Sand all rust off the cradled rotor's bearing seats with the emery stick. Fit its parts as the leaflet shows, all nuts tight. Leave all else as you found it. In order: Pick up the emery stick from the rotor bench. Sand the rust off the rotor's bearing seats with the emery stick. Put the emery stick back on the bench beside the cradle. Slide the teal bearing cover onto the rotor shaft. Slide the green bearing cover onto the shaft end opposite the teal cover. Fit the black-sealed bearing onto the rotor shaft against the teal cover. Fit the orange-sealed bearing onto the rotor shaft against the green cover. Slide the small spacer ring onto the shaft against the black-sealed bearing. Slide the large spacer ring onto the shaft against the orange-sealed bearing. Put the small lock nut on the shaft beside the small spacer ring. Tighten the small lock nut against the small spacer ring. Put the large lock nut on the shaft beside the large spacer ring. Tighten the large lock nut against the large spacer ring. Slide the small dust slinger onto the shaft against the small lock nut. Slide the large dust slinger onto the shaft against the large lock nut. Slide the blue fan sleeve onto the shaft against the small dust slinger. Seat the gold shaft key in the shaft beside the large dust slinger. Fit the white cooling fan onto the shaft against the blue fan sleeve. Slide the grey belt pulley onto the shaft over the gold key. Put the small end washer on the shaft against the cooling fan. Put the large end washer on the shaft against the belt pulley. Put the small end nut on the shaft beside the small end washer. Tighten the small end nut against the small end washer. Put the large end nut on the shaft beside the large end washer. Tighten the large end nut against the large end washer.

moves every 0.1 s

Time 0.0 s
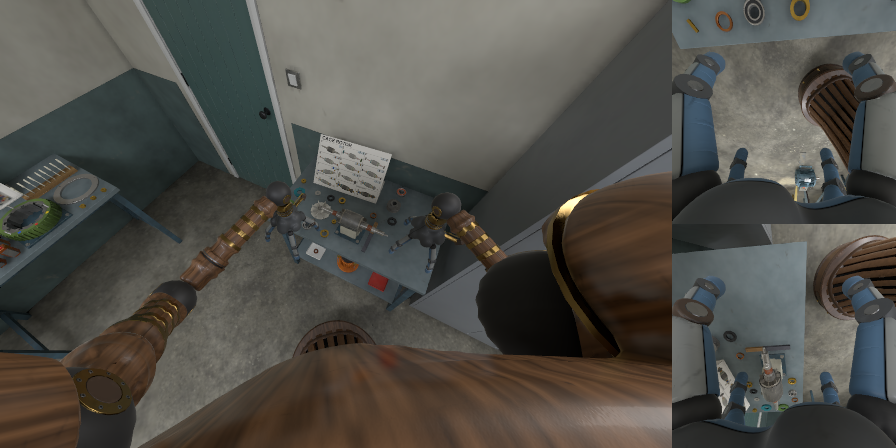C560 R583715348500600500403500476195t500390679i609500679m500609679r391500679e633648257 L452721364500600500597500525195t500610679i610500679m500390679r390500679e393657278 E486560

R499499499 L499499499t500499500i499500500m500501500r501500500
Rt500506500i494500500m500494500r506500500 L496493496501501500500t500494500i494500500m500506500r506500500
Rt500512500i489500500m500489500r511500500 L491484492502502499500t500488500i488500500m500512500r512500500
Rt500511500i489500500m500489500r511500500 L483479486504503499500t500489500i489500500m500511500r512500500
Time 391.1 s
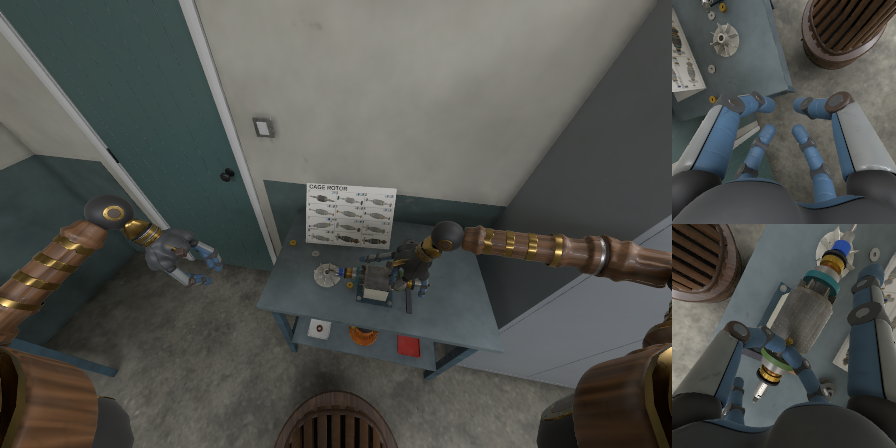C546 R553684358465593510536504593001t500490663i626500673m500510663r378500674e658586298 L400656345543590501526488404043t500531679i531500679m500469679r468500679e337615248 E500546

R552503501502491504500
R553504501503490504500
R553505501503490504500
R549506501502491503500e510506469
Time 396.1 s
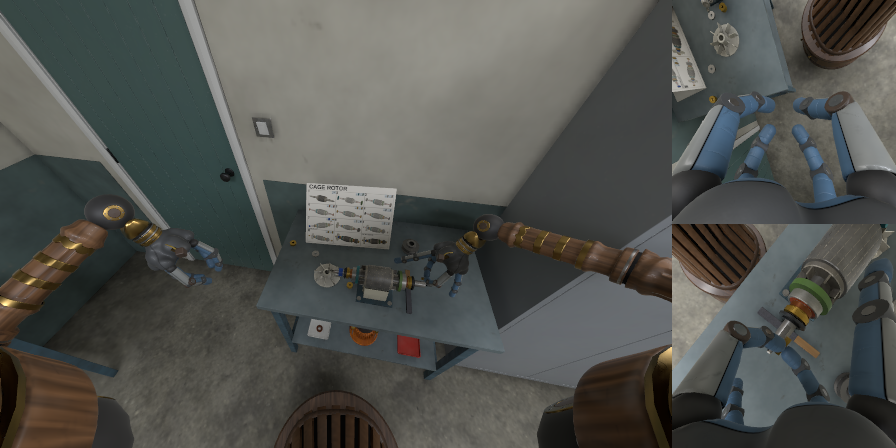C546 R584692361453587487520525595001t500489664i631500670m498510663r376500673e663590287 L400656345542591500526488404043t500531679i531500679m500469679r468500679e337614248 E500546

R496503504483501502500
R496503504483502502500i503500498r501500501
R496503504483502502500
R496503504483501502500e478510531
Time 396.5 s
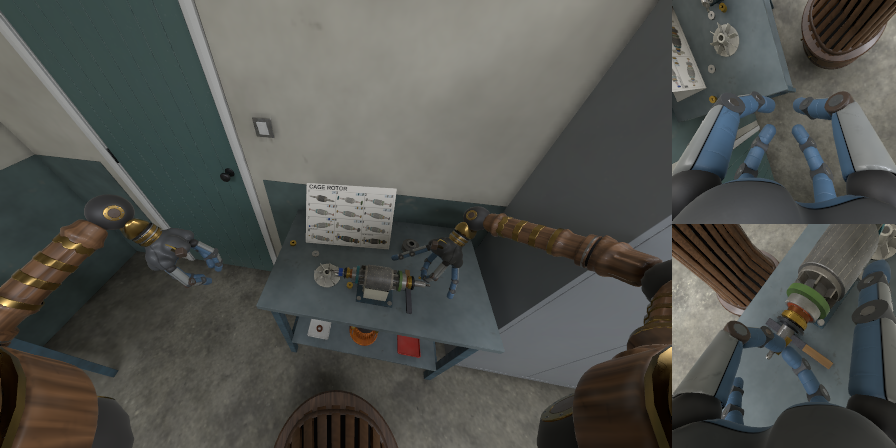C546 R582693362449579466521549584001t500489664i630500671m499510663r378500674e655595300 L400656345542591501526488404043t500531679i531500679m500469679r468500679e337614248 E500546

R496504503485501502500e478511529
R496505499491500501500
R497506496
R499504496500500500500
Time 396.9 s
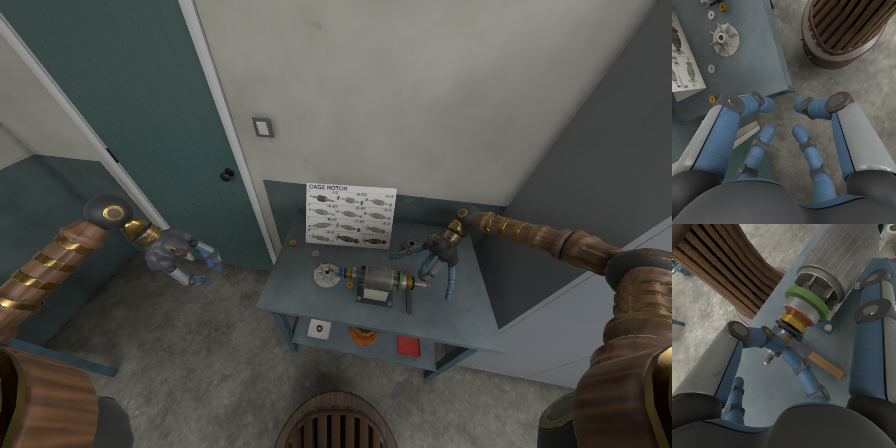C546 R580695362447571453520564574001t500489664i632500669m499510663r379500675e649598307 L400656345542591500526488404043t500531679i531500679m500469679r468500679e337614247 E500546

R501503496
R502502497
R502501498
R502502498
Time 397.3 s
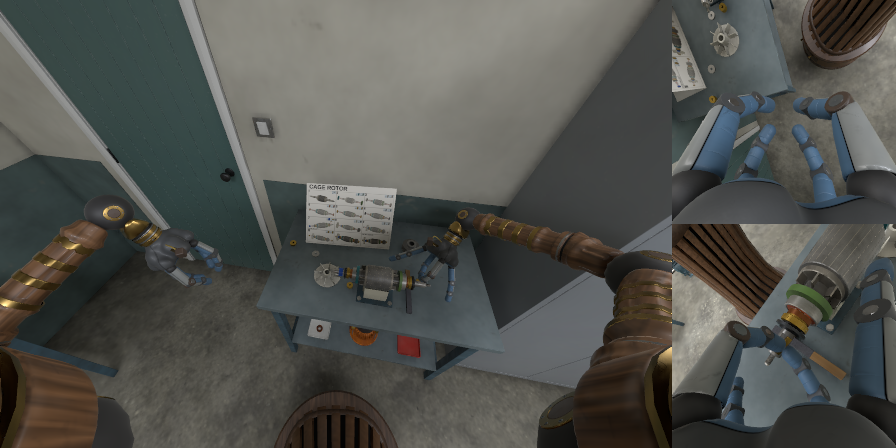C546 R580696362447571453520564574001t500489664i632500669m500510663r379500675e649599307 L400656345542591501526488404043t500531679i531500679m500469679r468500679e337614247 E500546

R501502497
R500503497
hold
R499503497m500495497
R499504496
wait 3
R500503497505500499500t500502499m500497499
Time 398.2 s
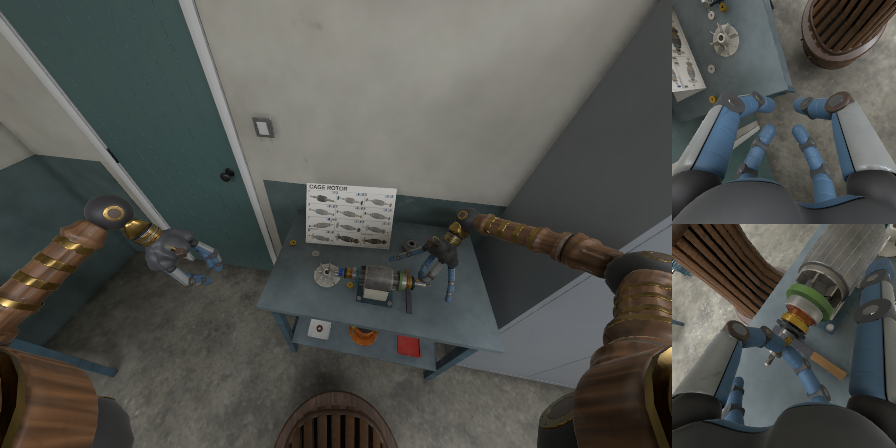C546 R580696362447571454521564574001t500489663i632500669m500510663r379500675e649599307 L400656345542591501526488404043t500531679i531500679m500469679r468500679e337614247 E500546

R500502496510500498500t500501500i501500500m500499500
R500502496508500499500t500499500i501500500m500501500
R500502497t500498500m500502500
Rt500497500m499503500
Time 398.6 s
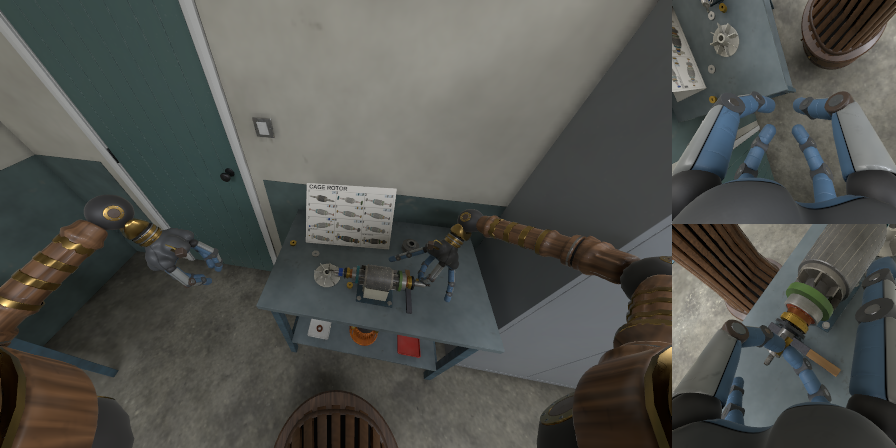C546 R580697362448576460521557580004t500488663i633500669m501511662r379500675e653598303 L400656345542591501526488404043t500531679i531500679m500469679r468500679e337614248 E500546

R500500499t500496500i499500501m499504500
R501495501t500493500i505500496m499508500r490500494e498495506
R503491504t500495500i507500495m500506500r484500490e498493506
R507486506i509500493r484500489
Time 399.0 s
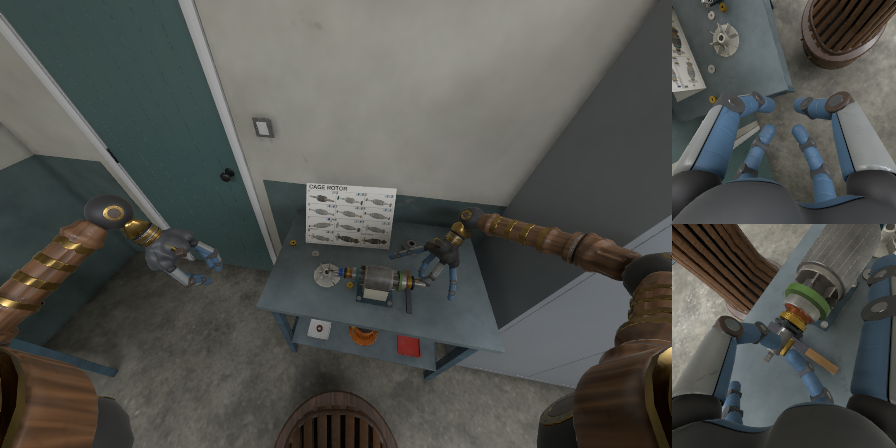C546 R581694363448576460521557580017t500481663i637500666m500518662r367500668e653596303 L400656345542591501526488404043t500531679i531500679m500469679r468500679e337614247 E500546

R511484507i509500492r486500490
R515483507i507500494r490500492
R517484506i505500495
R515487504i503500497m500499500r497500497
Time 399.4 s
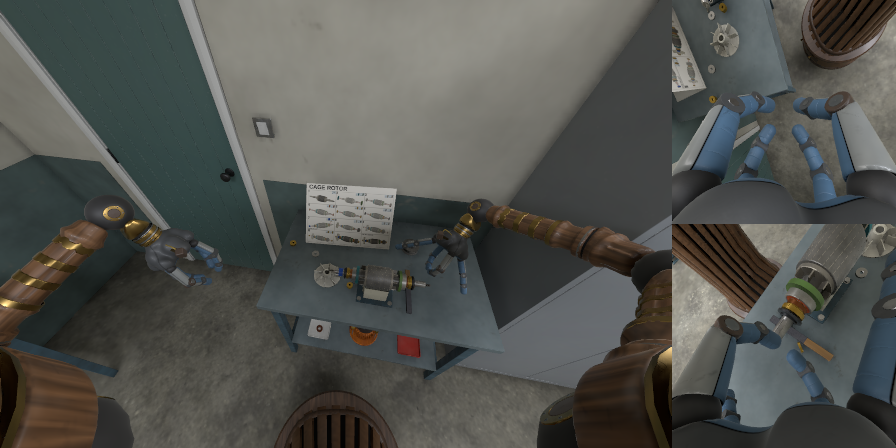C546 R586688366448576461521556580018t500481663i644500659m500519663r356500659e654593303 L400656345542591501526488404043t500531679i531500679m500469679r468500679e337614247 E500546

R511491502r498500498
hold
hold
hold
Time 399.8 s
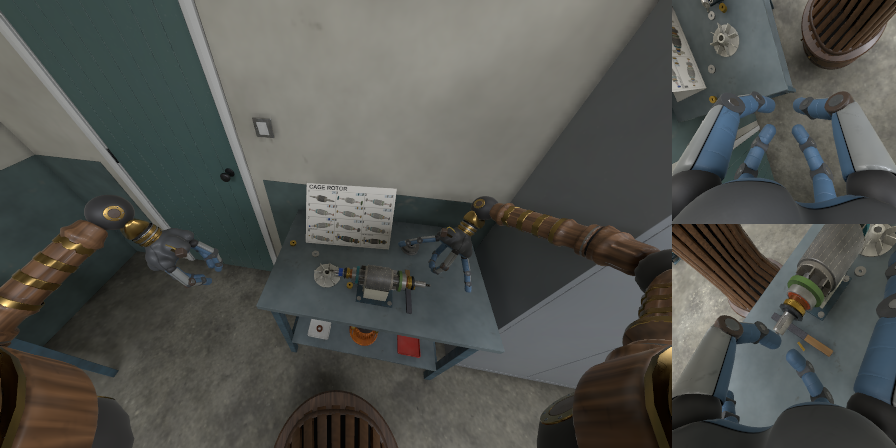C546 R589686367448576460521557580017t500481663i646500657m500518663r354500658e654592303 L400656345542591501526488404043t500531679i531500679m500469679r468500679e337614247 E500546

R500499499
R501499499500500499500t500497500m500504500
R503501495501503497500t500492500m500509500e503493498
R505503491502506494500t500487500m500514500
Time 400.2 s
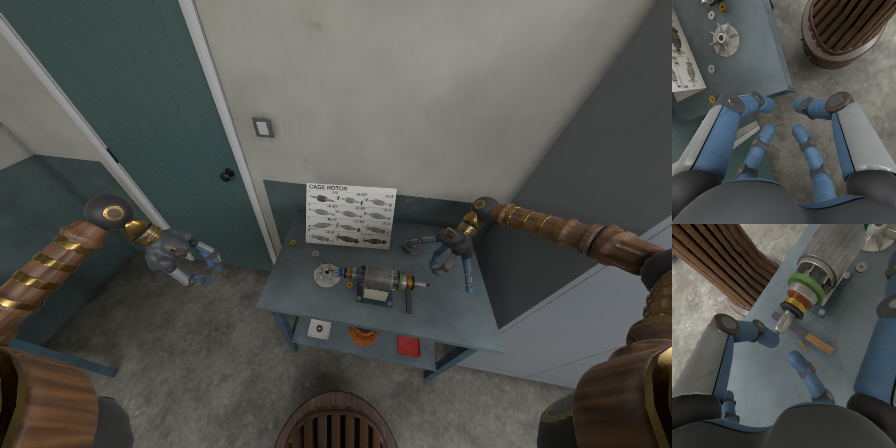C546 R590687366449578462526555579028t500476663i646500657m500523662r354500657e655590302 L400656345542591500526488404043t500531679i531500679m500469679r468500679e337614247 E500546

R508504487503510491500t500486504m500517506
R510505485504513490500t500483514m500515512
R511505485504514490500t500484515m500516514
R510505488504514490500m500511510
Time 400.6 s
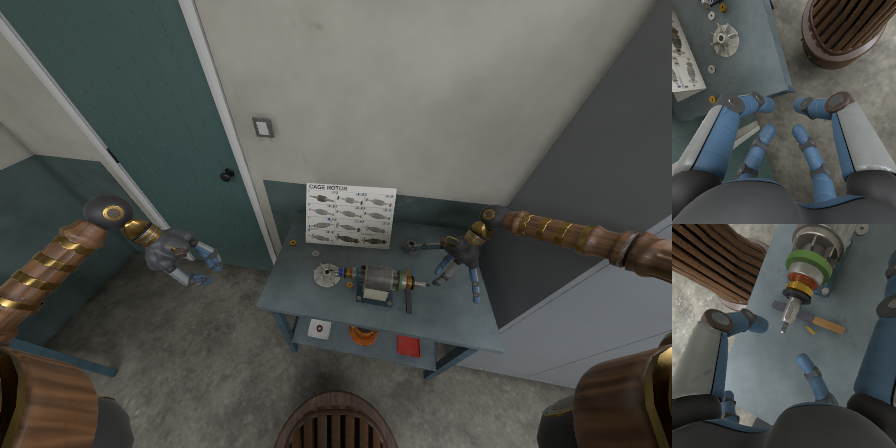C546 R594689361455585474545547576065t500457675i646500657m500541674r354500657e661583293 L400656345542591501526488404043t500531679i531500679m500469679r468500679e337614248 E500546

R508504493504514490500t500493504e508479487
R507504497504515490500t500496502
R507503500504515491500t500500499
R507503503504515491500
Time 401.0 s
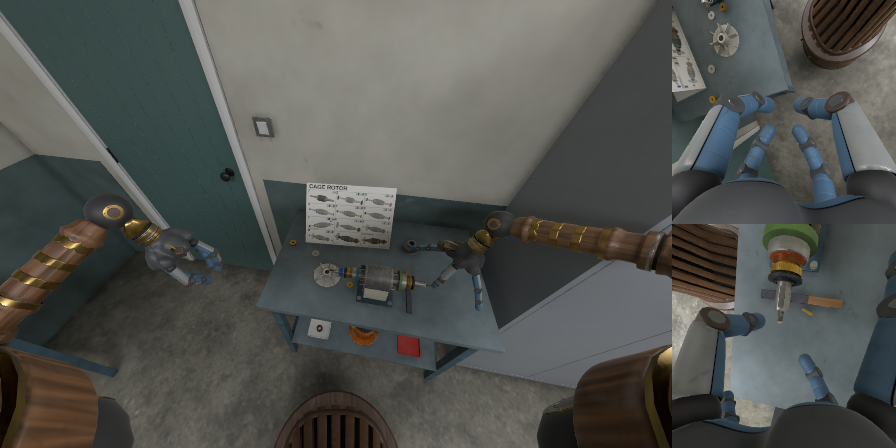C546 R598691361465593490570533564076t500451679i646500657m500548678r354500657e664574288 L400656345542591500526488404043t500531679i531500679m500469679r468500679e337614248 E500546

R506503505504515491500
R504503506503516492500
R503504507502516493500e495485511
R502506507501516493500t500500501e493486515
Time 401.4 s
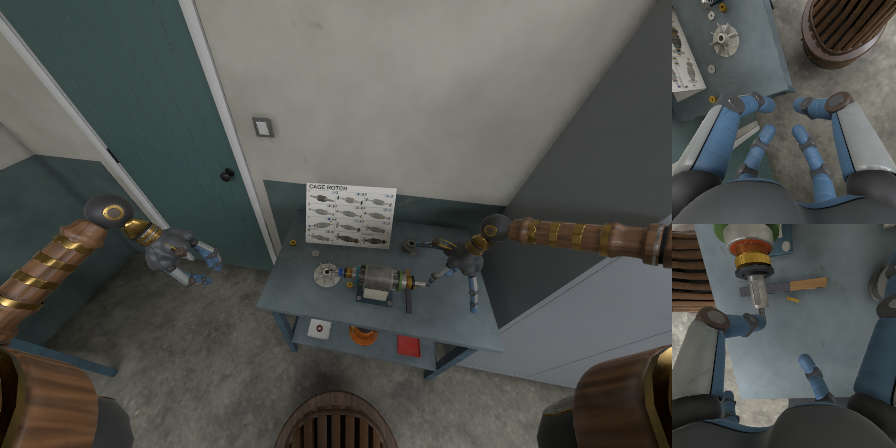C546 R600693364474597500585523548075t500453678i646500657m500548678r354500657e663567290 L400656345542591501526488404043t500531679i531500679m500469679r468500679e337614248 E500546

R501507506500516493500e491489518
R499508505499517493500
R498508504498517493500
R498509504498517494500
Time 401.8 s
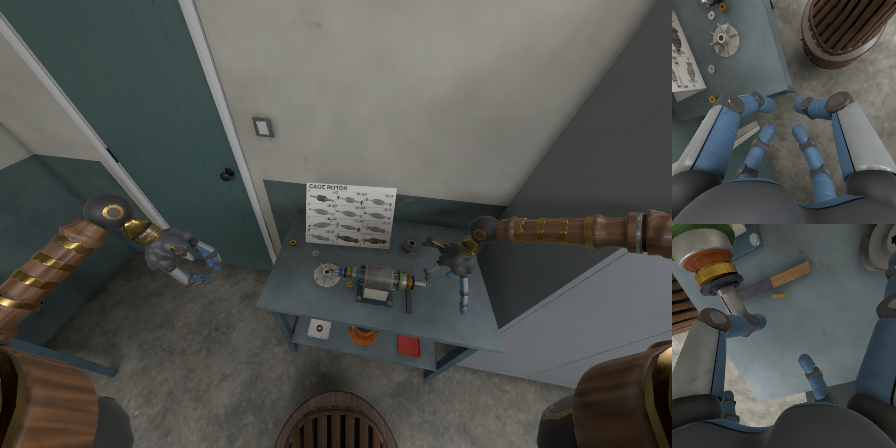C546 R600698367486599503597513521075t500453679i646500657m500548678r354500657e659563298 L400656345542591501526488404043t500531679i531500679m500469679r468500679e337614248 E500546

R497511503497517495500
R496513502496516495500
R495515502496516494500e489516519
R495517503497516494500e492524514 Le501500503
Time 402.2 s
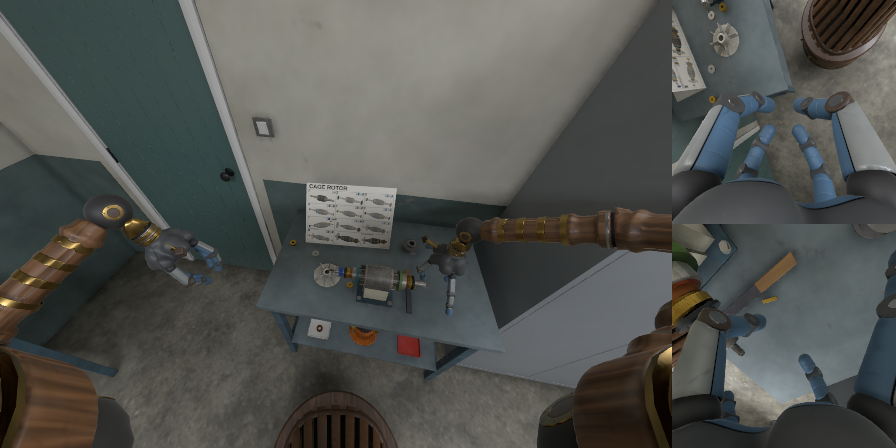C546 R599704369495600500600505495075t500453679i646500657m500548678r354500657e655567305 L400656345542591501526488404043t500531679i531500679m500469679r468500679e337614248 E500546

R496518502498512495500e494525510 Le501500502
R497517500499507497500e496524505
R499510499e498515502
R500503499501501499500e499506501
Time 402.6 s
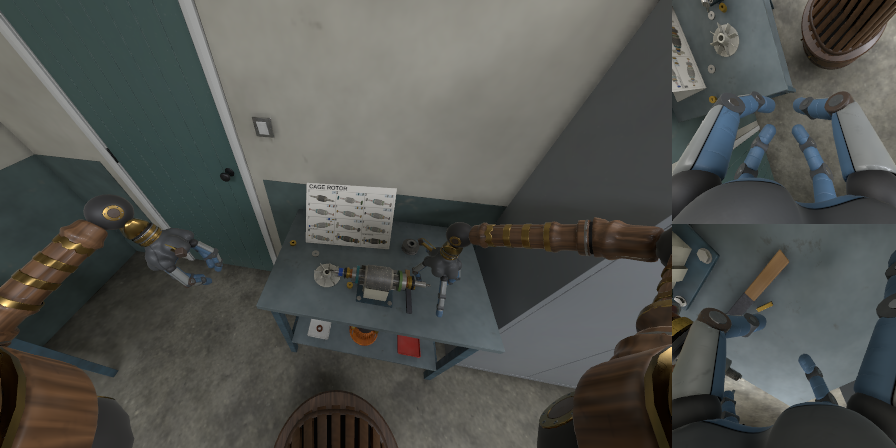C546 R598710369499600498599501485075t500453679i646500657m500548678r354500657e653577307 L400656345542591501526488404043t500531679i531500679m500469679r468500679e337615247 E500546

hold
hold
hold
hold
R500509499499500500500
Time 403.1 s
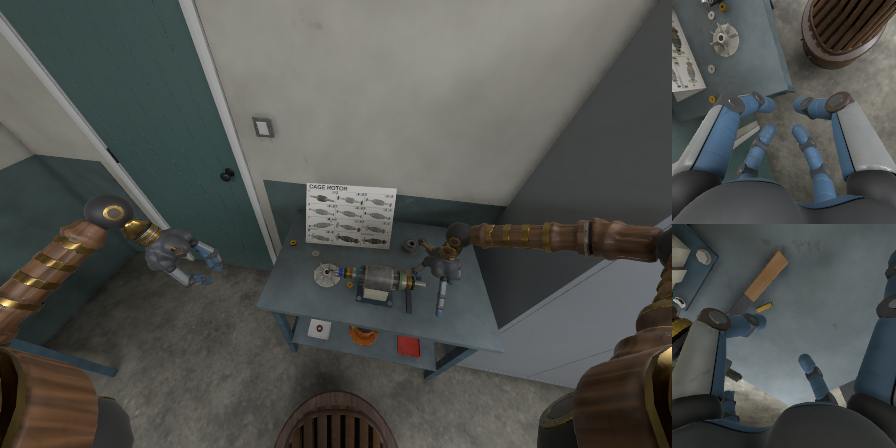C546 R598710369499600499599501485075t500453679i646500657m500548678r354500657e653577307 L400656345542591501526488404043t500531679i531500679m500469679r468500679e337615248 E500546

R500518499e497523501
R500522499e499534495
R500521498500501499500
R500516498
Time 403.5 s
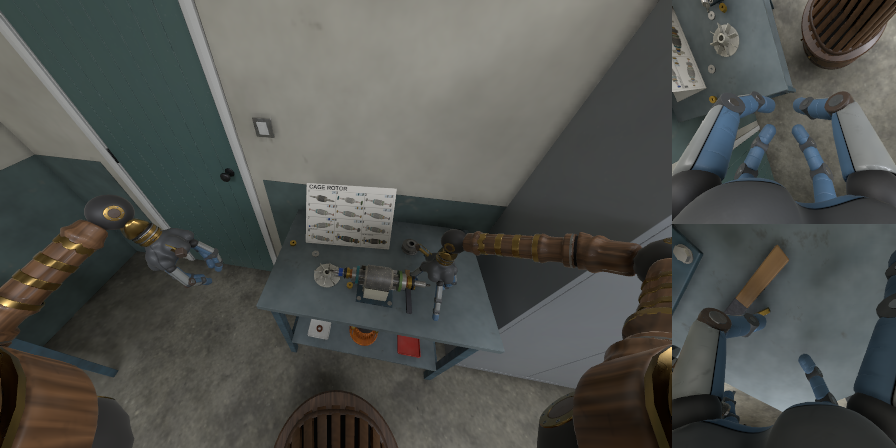C546 R597720369500600497599500484075t500453679i646500657m500548678r354500657e653588306 L400656345542591501526488404043t500531679i531500679m500469679r468500679e337615248 E500546

R499509499
hold
R501501499t500499500
R503501498
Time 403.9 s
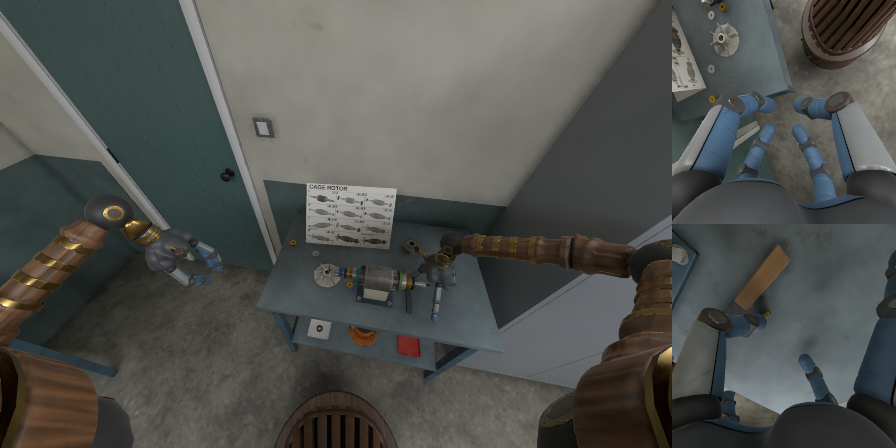C546 R597722369499600498599500484075t500453679i646500657m500548678r354500657e652590306 L400656345542591501526488404043t500531679i531500679m500469679r468500679e338615248 E500546

R504500498
R504500497
R504500497
R505501496
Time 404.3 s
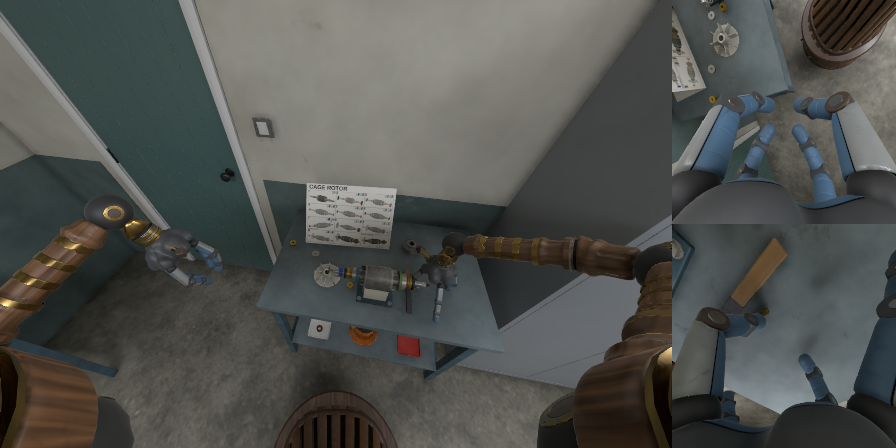C546 R599722368499600498599500484076t500452679i646500657m500548678r354500657e653590305 L400656345542591501526488404043t500531679i531500679m500469679r468500679e337615248 E500546

R505501496
R505501496
R505501497
R503500498
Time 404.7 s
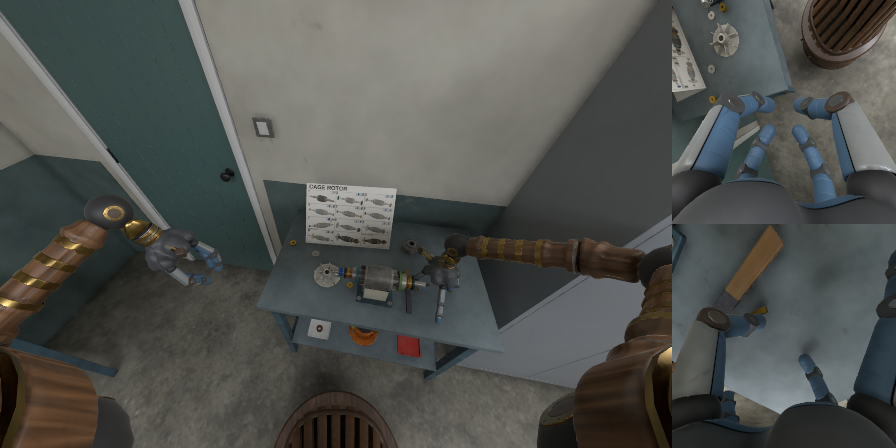C546 R601722367500600498599500484076t500452679i646500657m500548678r354500657e654590304 L400656345542591501526488404043t500531679i531500679m500469679r468500679e337615248 E500546

R502498498
R501495498
R501492499
R499488500
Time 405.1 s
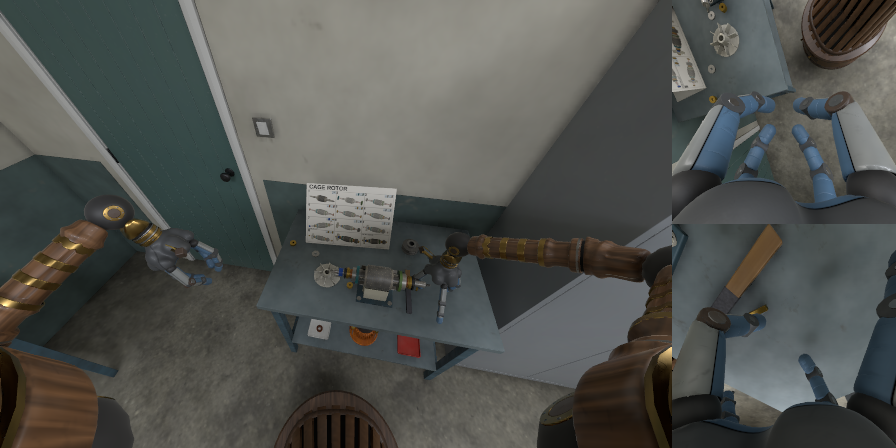C546 R601720367500600498599500484076t500452679i646500657m500548678r354500657e655588303 L400656345542591501526488404043t500531679i531500679m500469679r468500679e337615248 E500546

R498486500
R498491500e498493505
Re498497504
hold
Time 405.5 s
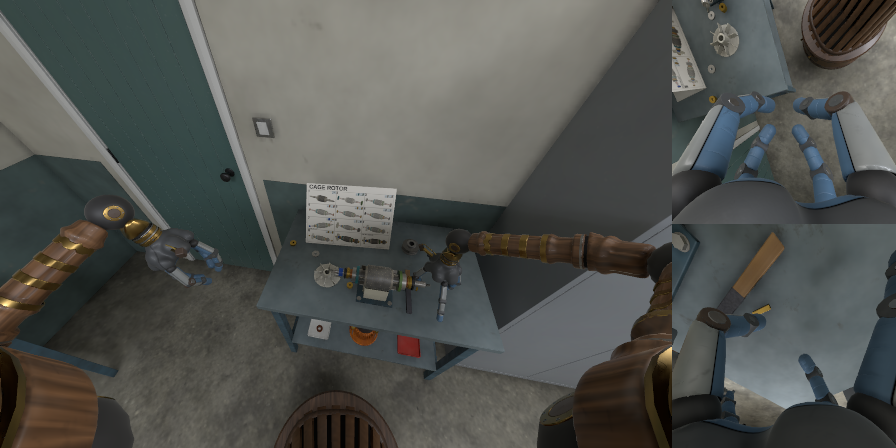C546 R600717367500600498599500484076t500452679i646500657m500548678r354500657e655586304 L400656345542591501526488404043t500531679i531500679m500469679r468500679e337615248 E500546

hold
hold
R497503501499500500500
R493507503
R494510503499500499500
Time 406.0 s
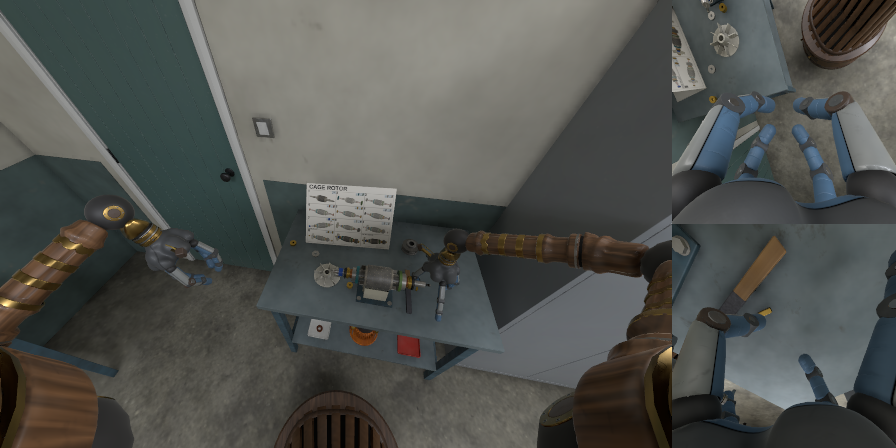C546 R599718368500600497599500484076t500452679i646500657m500548678r354500657e653587305 L400656345542591501526488404043t500531679i531500679m500469679r468500679e337615248 E500546

R497510500
R500508499
R501505499
R502502498
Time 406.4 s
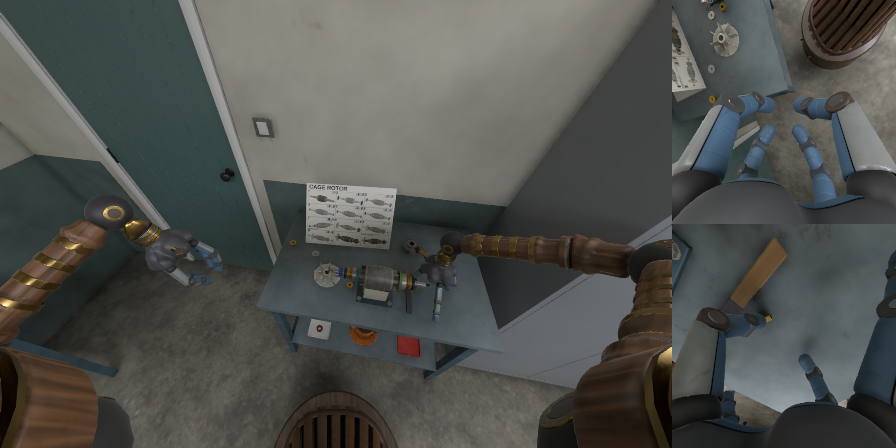C546 R598722368501600496599499484075t500452679i646500657m500548678r354500657e652590306 L400656345542591501526488404043t500531679i531500679m500469679r468500679e337615247 E500546

R504500496
R508500495
R511500494
R513500493
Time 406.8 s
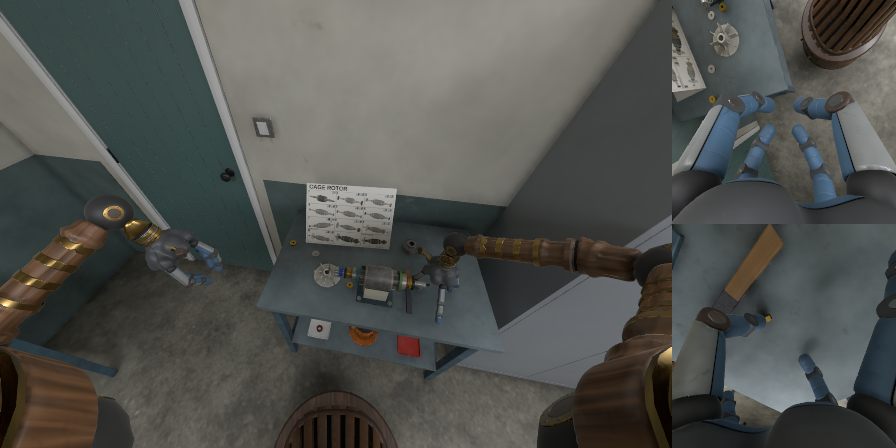C546 R601722367500600496599499484076t500452679i646500657m500548678r354500657e654590304 L400656345542591501526488404043t500531679i531500679m500469679r468500679e337615248 E500546

R513500492e506504489
R513500492e507509485
R513500492e506509486
R513500492
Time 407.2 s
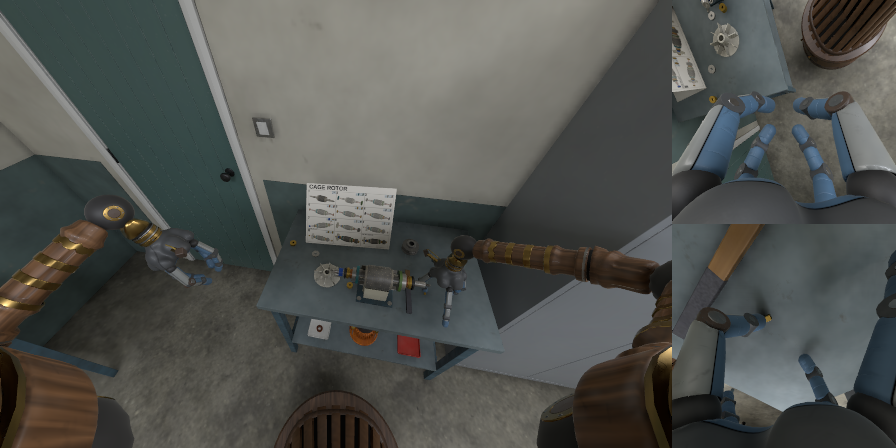C546 R607722364500600496599499484076t500452679i646500657m500548678r354500657e657592297 L400656345542591501526488404043t500531679i531500679m500469679r468500679e337615248 E500546

R512500493
R512500493
R512500493
R513500492
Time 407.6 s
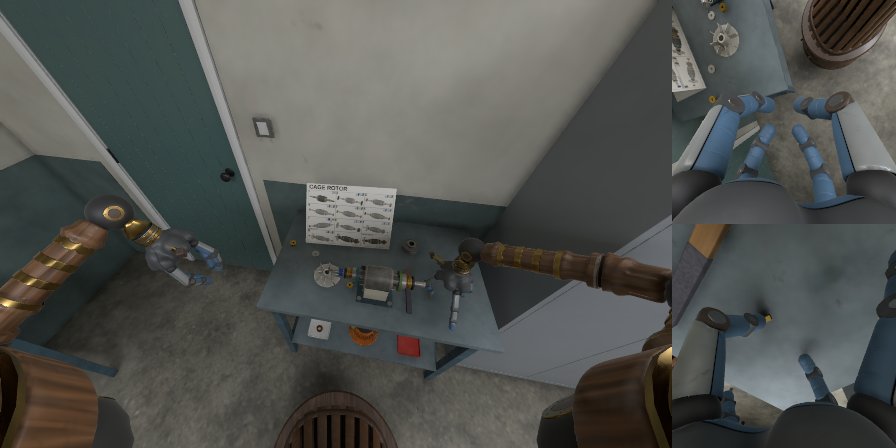C546 R611722362500600496599499484076t500452679i646500657m500548678r354500657e660592293 L400656345542591501526488404043t500531679i531500679m500469679r468500679e337615248 E500546

R512500492t500501500
R512500493
R513500493e503497495
R513500493e503496495
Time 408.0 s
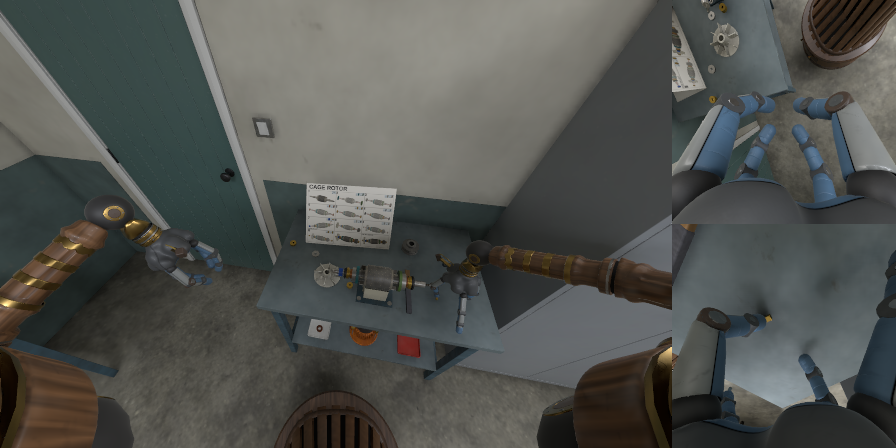C546 R617722359500600496599499484075t500453679i646500657m500548678r354500657e662590289 L400656345542591501526488404043t500531679i531500679m500469679r468500679e337615248 E500546

R511500493e503498494
R507499495e501499498
R503496498
R500492499
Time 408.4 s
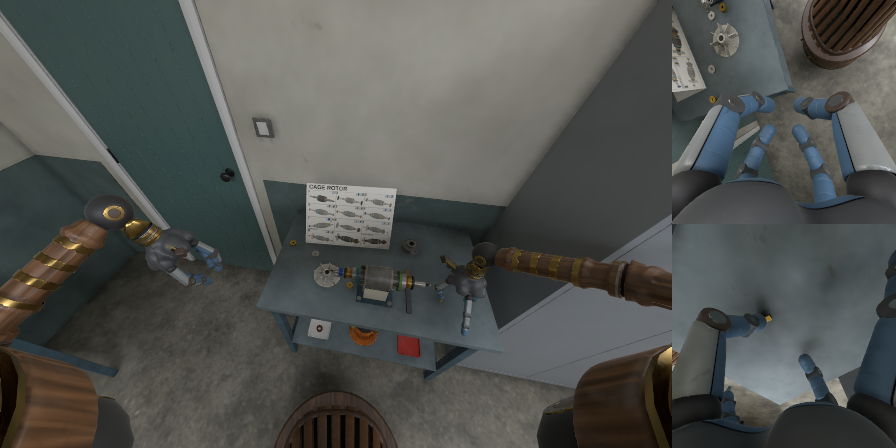C546 R621722357500600496599499484075t500453679i646500657m500548678r354500657e663589287 L400656345542591501526488404043t500531679i531500679m500469679r468500679e337615248 E500546

R499489499t500503498m500498500
R498486499501502500500t500508491m500493493
R495488498501504500500t500511487m500489488
R490501497501507500500t500511487m500487486
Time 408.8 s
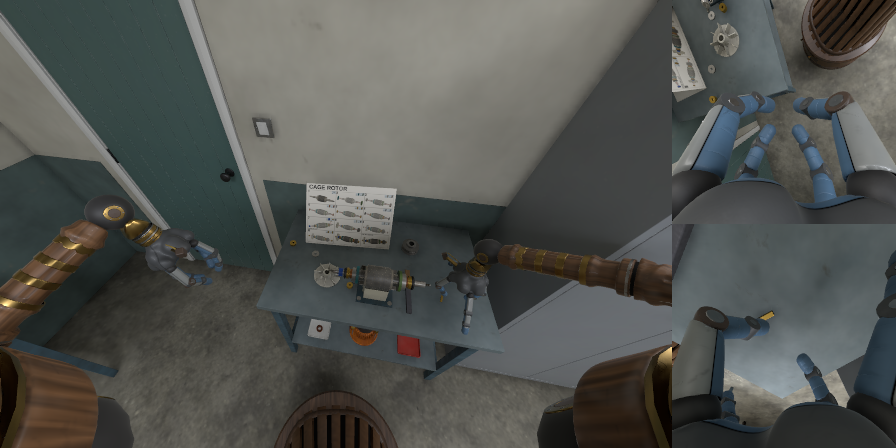C546 R620717357500600497598499481059t500461670i646500657m500540672r354500657e664586285 L400656345542591501526488404043t500531679i531500679m500469679r468500679e337615248 E500546

R487512498502510500500t500511493m500489491
R486504500502511501500m500489496e498517497
R487490503501511500500m500490499e500516492
R485483504501512500500t500502499m500494499
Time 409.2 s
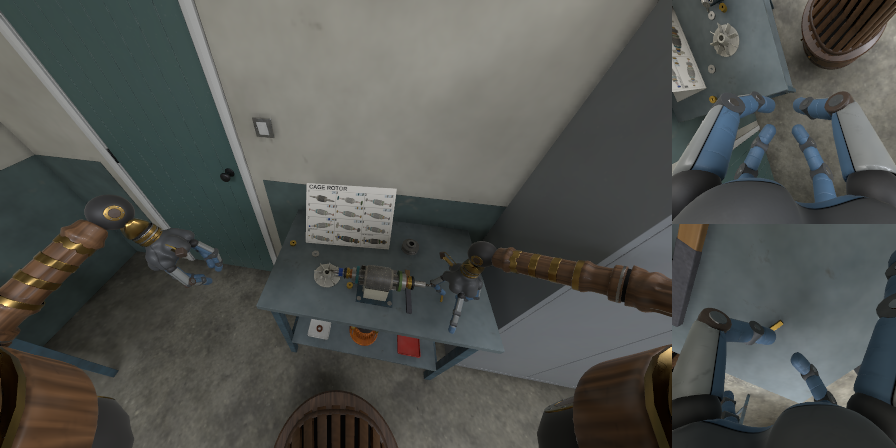C546 R614717357500600499594500466034t500472664i646500657m500526663r354500657e664593283 L400656345542591500526488404043t500531679i531500679m500469679r468500679e337615248 E500546

R484486504501512500500t500503499m500494499
R489495502500509500500t500505500m500495500
R495504501500504500500t500505500
R498505500t500505500m500498500
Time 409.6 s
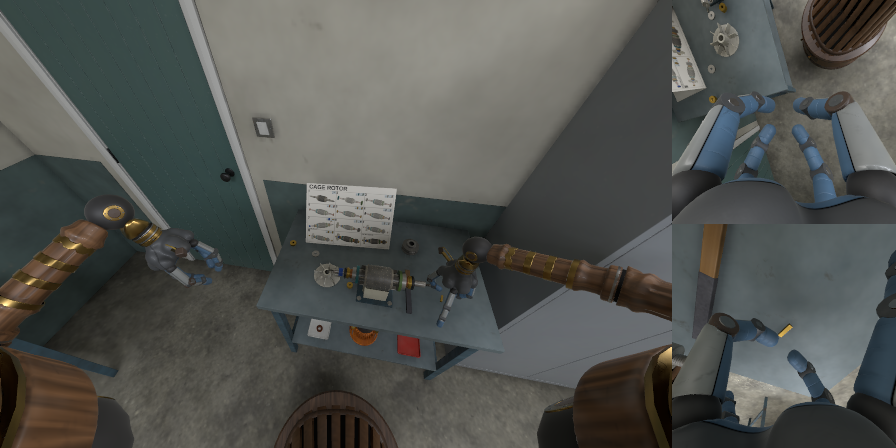C546 R609715359500600500589500454024t500477663i646500657m500520663r354500657e663595284 L400656345542591501526488404043t500531679i531500679m500469679r468500679e337615248 E500546

R500502499t500502499i499500501m500497498r501500501
Rt500503498i495500504m500495497r505500504
Rt500501500i501500500m500501500r499500500
Rm500502501
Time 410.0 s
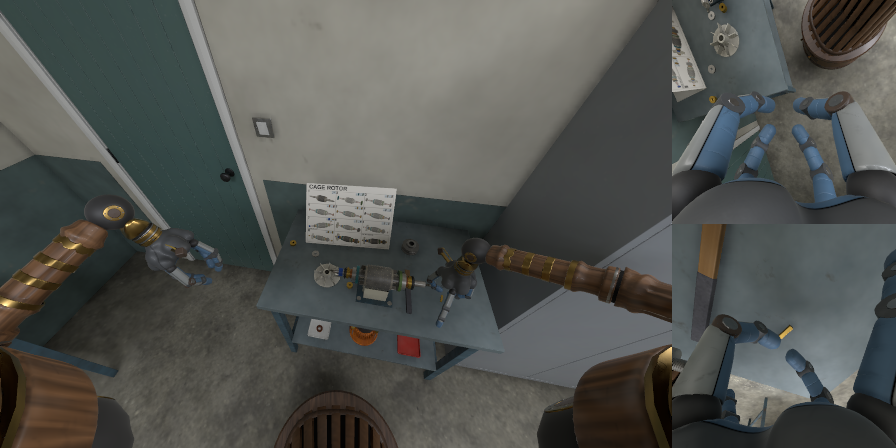C546 R609716359500600500589500454017t500480662i643500659m500517661r357500659e663596284 L400656345542591501526488404043t500531679i531500679m500469679r468500679e337615248 E500546

hold
hold
R502510498500499500500e498515495
R503520497e495529491
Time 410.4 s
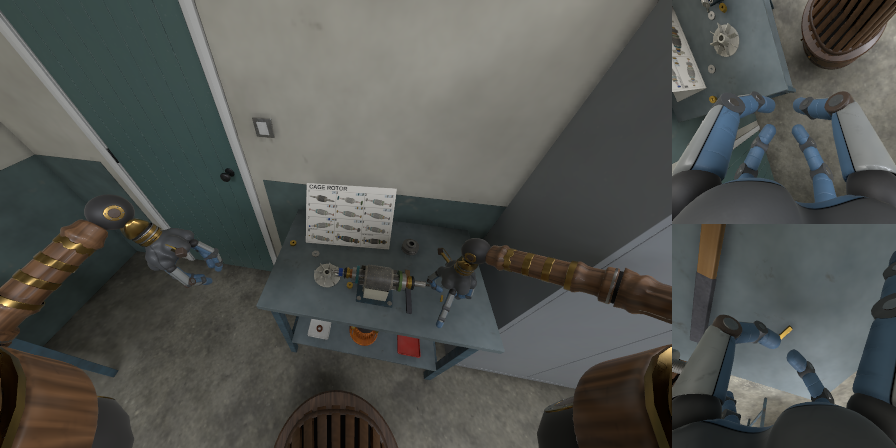C546 R610717359500600500589500454019t500480663i646500657m500519662r354500657e663598283 L400656345542591501526488404043t500531679i531500679m500469679r468500679e337615248 E500546

R502525497500499500500
R502523498501499500500
R500516498501499500500e495516498
R501508499e497513496
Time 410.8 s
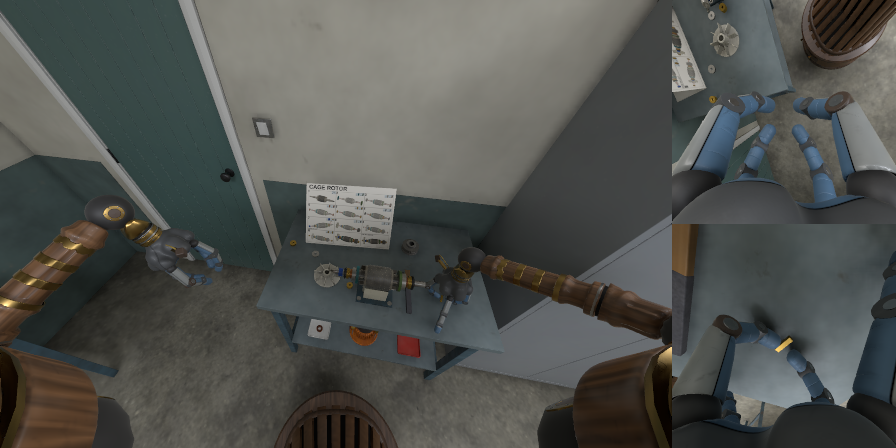C546 R610727358500600500590500456020t500480663i646500657m500519662r354500657e660608280 L400656345542591501526488404043t500531679i531500679m500469679r468500679e337615248 E500546

Re498508498
hold
hold
Rt500502500m500498500
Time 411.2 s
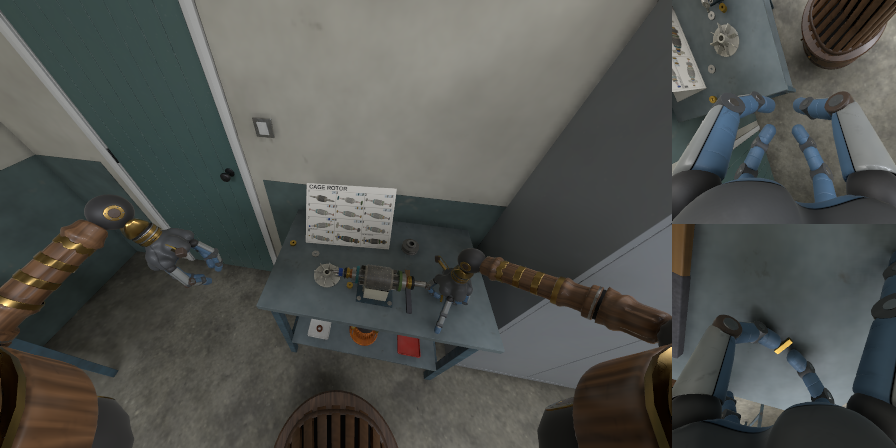C546 R610728358500600500590500456019t500480663i646500657m500519662r354500657e660609279 L400656345542591501526488404043t500531679i531500679m500469679r468500679e337615248 E500546

Rt500505500m500496500
Rm500495500
Rt500505500m500495500
Rt500505500m500495500
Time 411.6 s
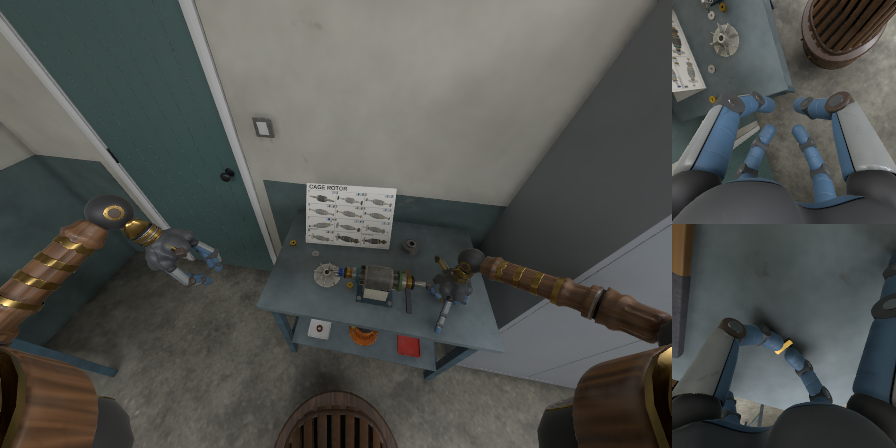C546 R610728358500600500590500456010t500485663i646500657m500515663r354500657e660609279 L400656345542591501526488404043t500531679i531500679m500469679r468500679e337615248 E500546

Rt500505500m500495500
Rt500505500m500495500
Rt500500499m500499499
Rt500501498i497500502m500496497r503500503
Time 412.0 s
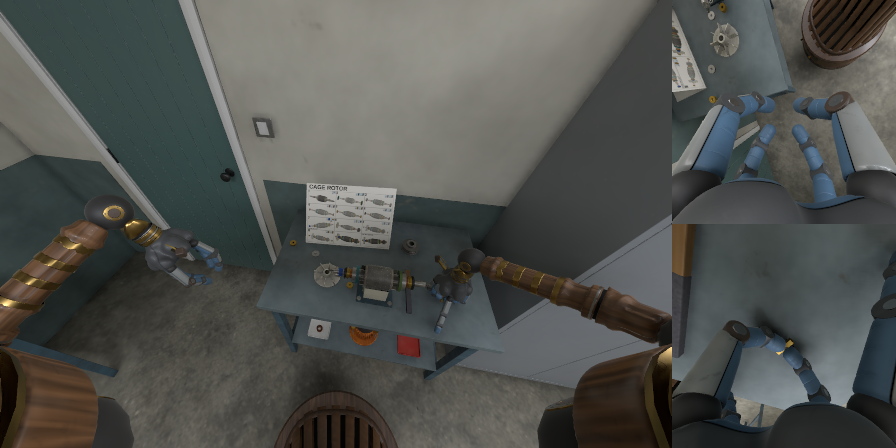C546 R610727358500600500590500456003t500489663i646500657m500512663r354500657e660609280 L400656345542591501526488404043t500531679i531500679m500469679r468500679e337615248 E500546

Rt500502497i493500506m500495495r507500506
Rt500503498i492500506r507500506
R500497499i492500506m500497498r508500506
R500494499i492500506r508500506
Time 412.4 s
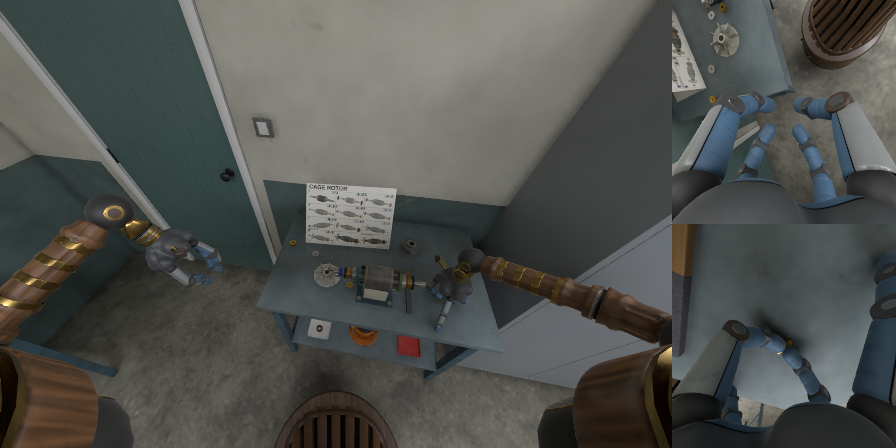C546 R610727358500600500590500456001t500489662i637500665m500511662r362500665e660609279 L400656345542591501526488404043t500531679i531500679m500469679r468500679e337615248 E500546

R500491499t500503498i492500505r508500506
R500489499i492500505r508500505
R500486499i492500505r507500504
R500485499i493500504r505500503
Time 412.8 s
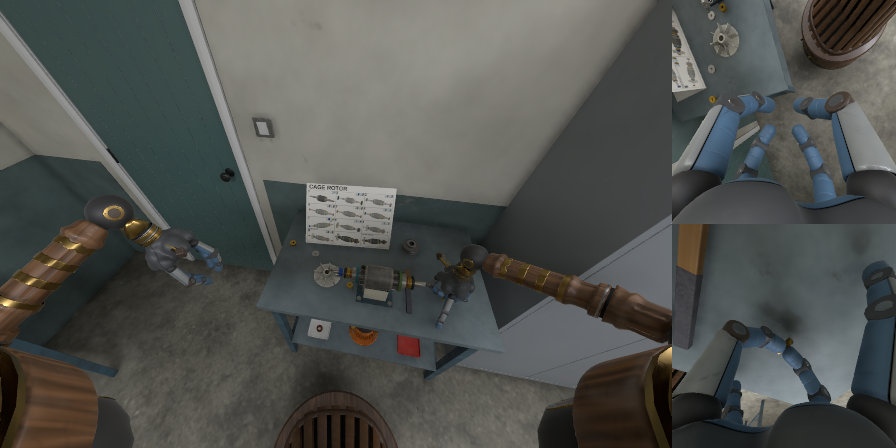C546 R610722358500600500590500456001t500490662i627500671m500511662r372500671e661607279 L400656345542591501526488404043t500531679i531500679m500469679r468500679e337615248 E500546

R500490499i494500504r506500503
R500496499i495500503r506500503
hold
hold
R500490501500497500500
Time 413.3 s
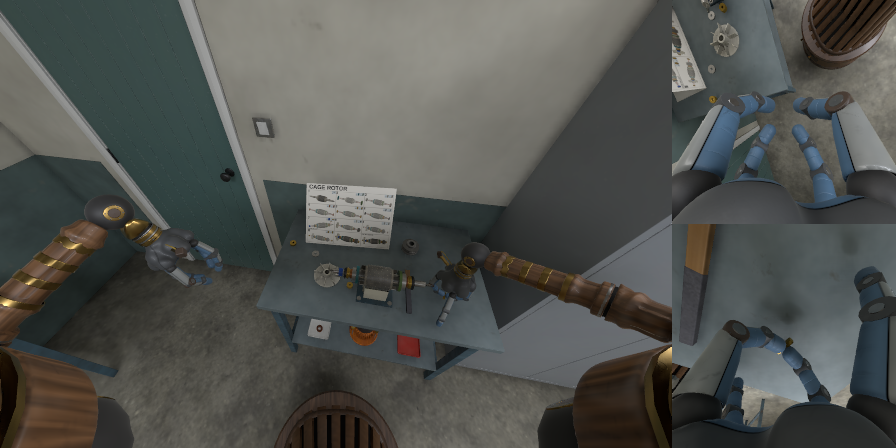C546 R610720358500600500590500456001t500490662i622500674m500511662r378500674e662606278 L400656345542591501526488404043t500531679i531500679m500469679r468500679e337615248 E500546

R498481502501492501500e504486502
R497477503503488502500e505482501
R496479504504485503500
R496480505504483503500
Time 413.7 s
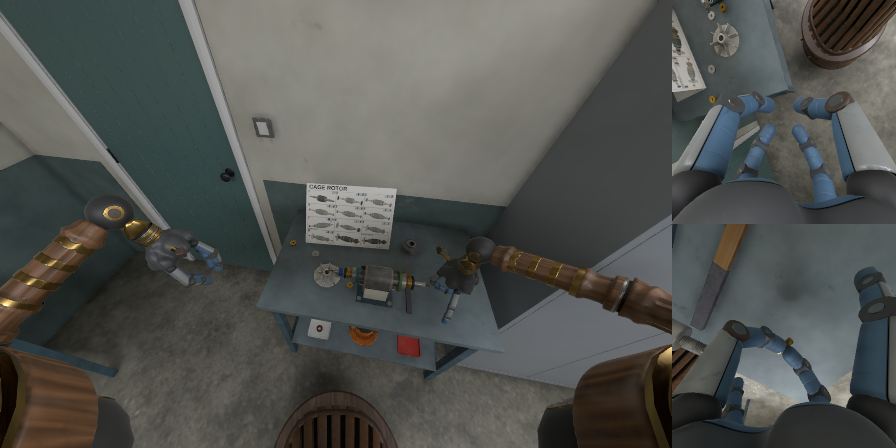C546 R609713359498600503595503469001t500490662i622500674m500511662r378500674e664599278 L400656345542591501526488404043t500531679i531500679m500469679r468500679e337615248 E500546

R496483506504482503500
R496484506504483502500
R495485504504483502500e503487500
R495486503505483503500e503487499
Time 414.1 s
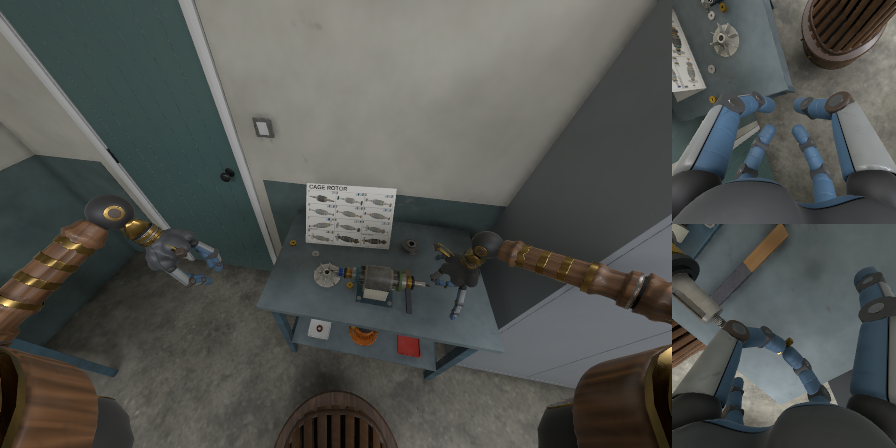C546 R606705363492599508600508499001t500490662i622500674m500511662r378500674e666594277 L400656345542591501526488404043t500531679i531500679m500469679r468500679e337615248 E500546

R495487502505483503500
R494487500504483502500
R494487499504483502500
R494488498505483503500
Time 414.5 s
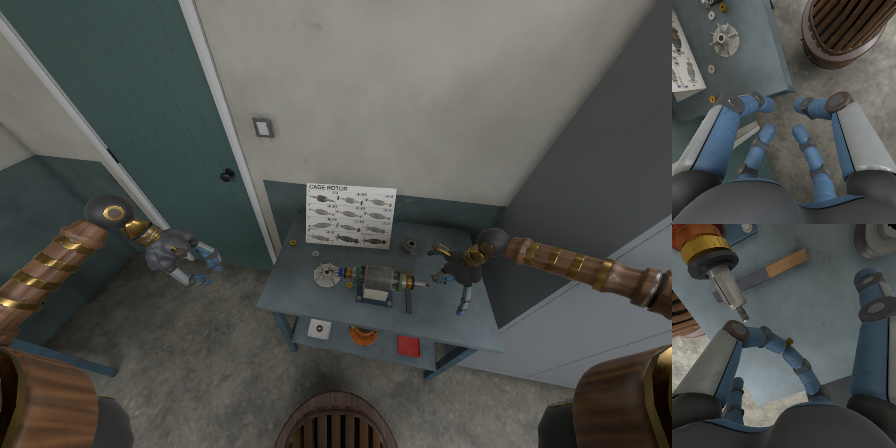C546 R604699363486598512596511525001t500490662i622500674m500511662r378500674e667589275 L400656345542591501526488404043t500531679i531500679m500469679r468500679e337615248 E500546

R492489497505483503500
R491490496505483503500e502493496
R491491494504483503500
R491491494504483503500
